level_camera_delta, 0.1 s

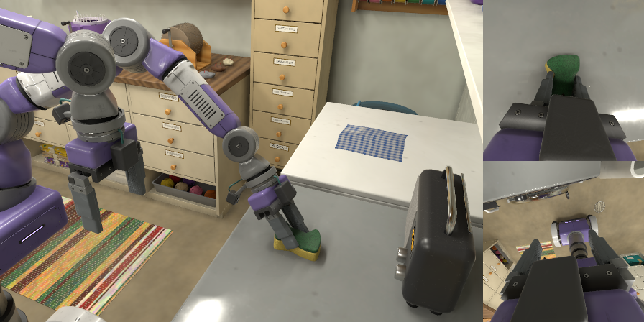R -195 354 478, 0 100 0, -40 0 -92, 94. L 115 528 601, 51 77 -38, -56 -3 -83, 39. Camera 553, 0 50 87, 100 0 0

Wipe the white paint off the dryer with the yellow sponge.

R500500500 L485504473500500501498
